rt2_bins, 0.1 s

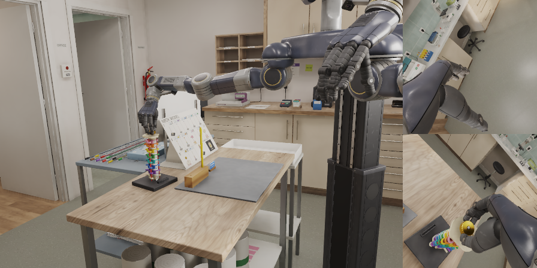R 475 -603 258, 0 0 -100, 63 78 1, 24, tips 15 26 124, 24 65 125, 6 66 125, -10 41 61, -21 40 56. L 363 378 500, 0 0 -100, -100 0 0, 96, tips 15 12 123, 21 -106 124, 4 -106 125, -13 -107 122, -28 -104 102. Base. Camera 831 805 565, -38 -90 -23, -92 40 -4

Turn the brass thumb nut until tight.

0 128 128 128 128 129 109 230 128 129 128 127 127 128 128 128 128 128 128 126 128 128 128 128 128 128 128 128 128 0 128 128 128 128 128 128 128 128 128 128 128 128 128 128 128 128 128 128
